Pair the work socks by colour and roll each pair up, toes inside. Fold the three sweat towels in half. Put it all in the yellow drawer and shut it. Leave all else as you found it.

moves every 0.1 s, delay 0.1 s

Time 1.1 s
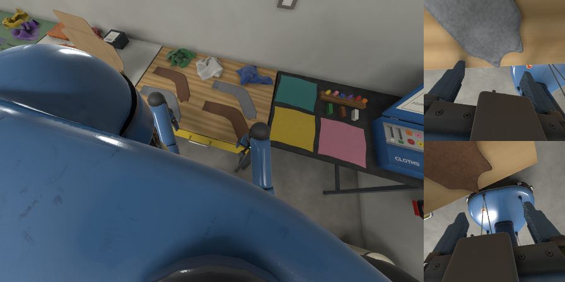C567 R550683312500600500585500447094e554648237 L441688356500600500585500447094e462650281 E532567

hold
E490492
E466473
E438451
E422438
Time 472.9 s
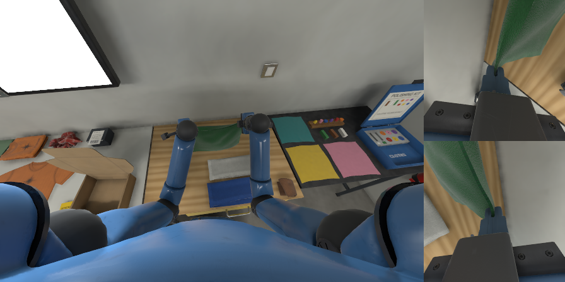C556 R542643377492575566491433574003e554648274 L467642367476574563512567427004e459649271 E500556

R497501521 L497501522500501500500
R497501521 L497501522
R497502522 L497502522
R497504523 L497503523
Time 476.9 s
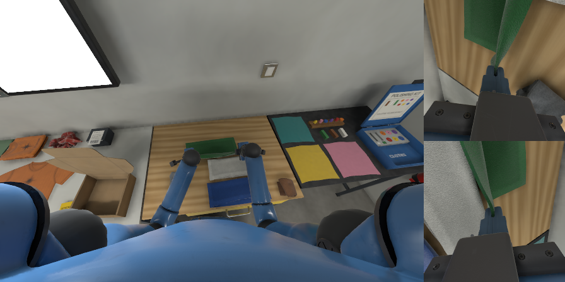C556 R545688358494587549489450586003e556653251 L469687348480586546514550414004e450653249 E500556

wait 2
R500499500e500505501 L500499500e500505500
Re500509502 Le501509501
Re500512503 Le501512502
Re500514504 Le502513504
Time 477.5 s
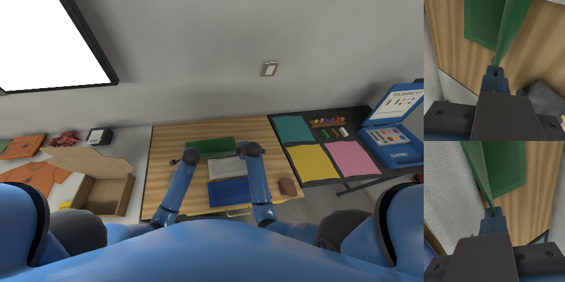C556 R545685358494587549489450586003e556653252 L469684348480586547514550414004e450653249 E500556

Re500516505 Le502516504
R500499500e499518506 Le502518505
Re499519507 Le503519506
Re499519507 Le503519507
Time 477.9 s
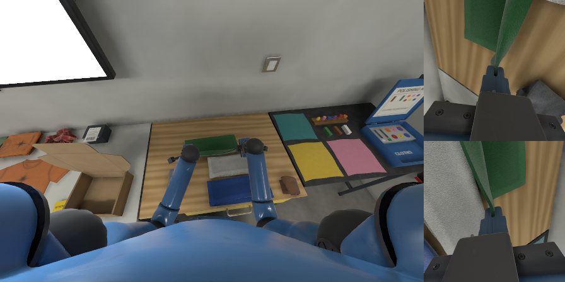C556 R545678358494587549489450586003e556652254 L469677348480586547514550414004e451652251 E500556

Re499519508 Le503519507
Re499519509 Le503519508
Re499519509 Le503519509
Re499518509 Le504518509
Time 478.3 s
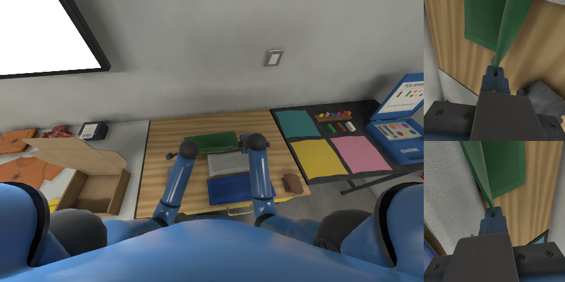C556 R545669358494587549489450586003e555651257 L469668348480586547514550414004e453652255 E500556

R500500500e499515508 Le503516508
Re499513507 Le503513507
Re500510506 Le502510505
R500500500e500507504 L500501500e501508503
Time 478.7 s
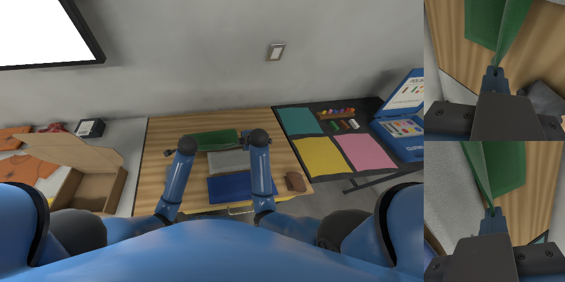C556 R545662358494587549489450586003e555651261 L469661348480586547514550414004e454652258 E500556

Re500505502 Le501505502
hold
hold
hold
R500502504498500500500 L499501504498500500500
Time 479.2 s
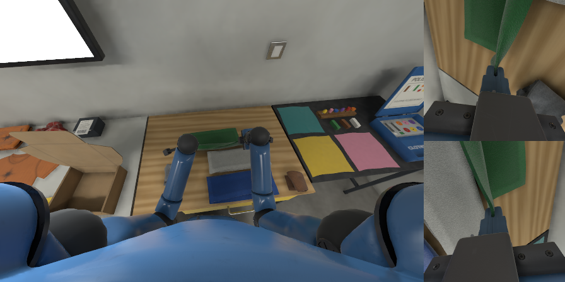C556 R545660358494587549489450586003e555652262 L469659348480586547514550414004e455652259 E500556

R499502509496500500500 L498502509496501499500
R499503515494500499500 L498504515494501498500
R499505519492500499500 L497505519492500498500
R498506520491500499500 L497506520492500498500
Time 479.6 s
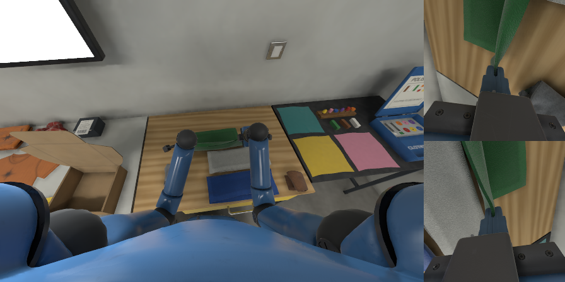C556 R544661362495589545488455589003e554650268 L469660352481589542514545412004e456651265 E500556

R498506520491500499500 L498507519492500498500
R498507519491500499500 L498507519491500498500
R498508518491500498500 L497508518491500498500
R498509518491500498500 L497509518491500498500
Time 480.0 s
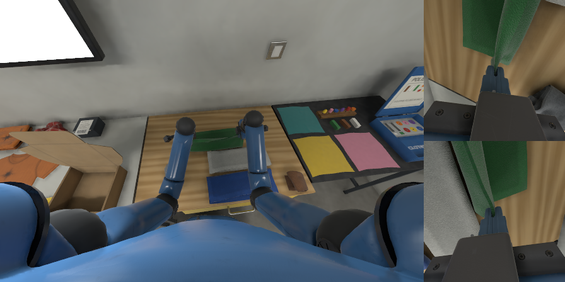C556 R544665372496595530488470594003e553644285 L467664362484595528515530406004e458646280 E500556

R497510518491500499500 L497510518491500498500
R498511517491500499500 L498511517491500498500
R498511517491500499500 L498511517491500499500
R498511517491500499500 L498511516490500499500
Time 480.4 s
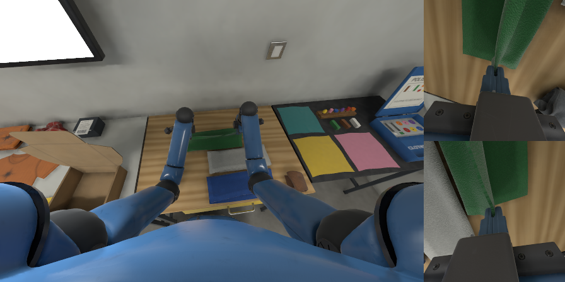C556 R543669379498598518487482598003e552639294 L467668369487598516516518403004e458642288 E500556

R498511516491500499500 L498512516489500498500
R498512515491500498500 L498512516488500498500
R498512515492500498500 L497512515489500498500
R498510511494501499500 L498509511492500498500
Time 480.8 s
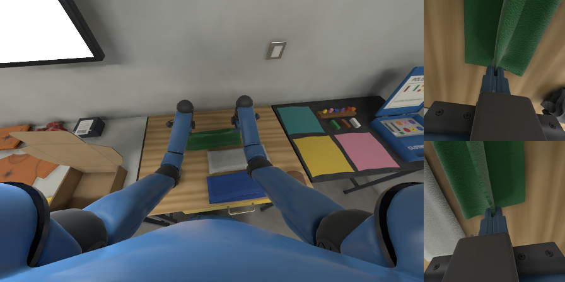C556 R542674386500600503487497599003e550629306 L466673376489599499516501401004e459634301 E500556

R499506506495501500500 L499506507494500499500
R500502503
L500500500
R500500499
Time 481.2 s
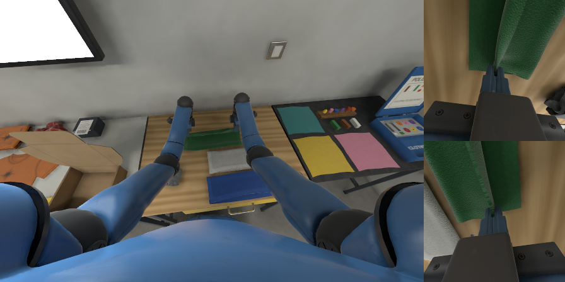C556 R541677390500600496488504599003e549622313 L465676380490599489516491402004e459628307 E500556

hold
hold
hold
R500502501 L500502500499500499500
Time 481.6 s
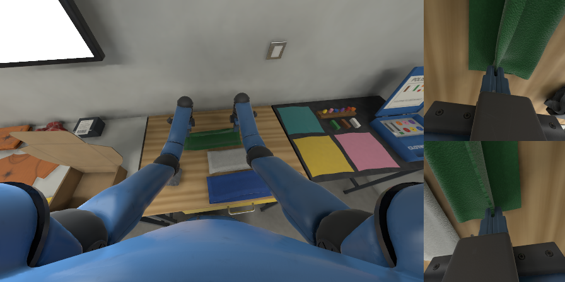C556 R541677390500600496488504599003e549622313 L465677380490599490516491402004e459628308 E500556

R500504503 L500504501498500499500
R500506505 L499507502496500499500
R500508506501500500500 L499509503496500499500
R499509508 L499510504496500498500
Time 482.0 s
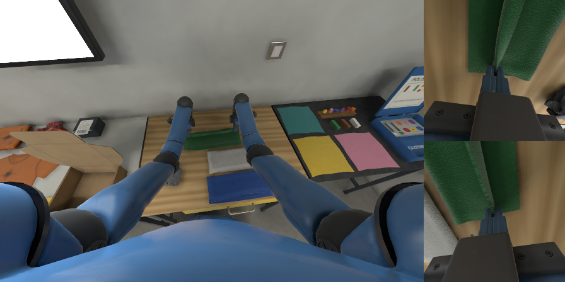C556 R541679391500600496488504599003e549621314 L465679380492599486516488402004e458626310 E500556

R499508507 L499510503496500498500
R499506505 L499507502497500499500
R500504504501500500512 L499505501498500499511
R500502504 L499503502
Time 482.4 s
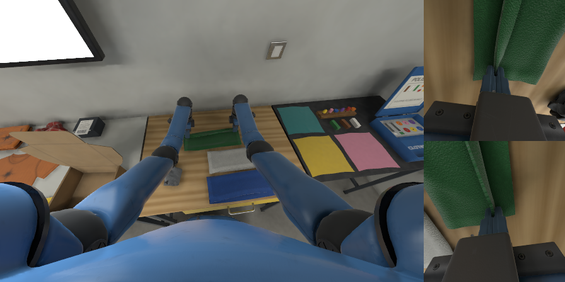C556 R541683394500600497488503599003e549618317 L465683382494598481516482403004e458622314 E500556

R500501504500500500520 L499501503499500500520
R500500505 L499500505
R499500505500500500529 L499501505500500500508
R499500504 L499501504
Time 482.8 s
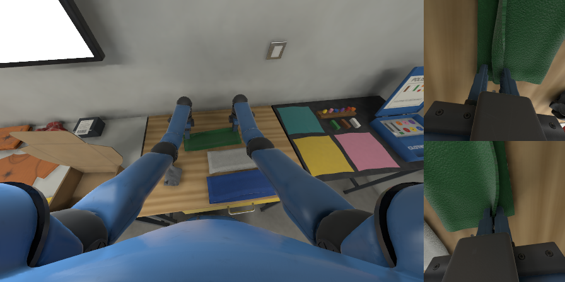C556 R541684396500600498488502599015e549615319 L464684383494598479516480403024e458619317 E500556

R499499504 L500500504
hold
hold
R500499500
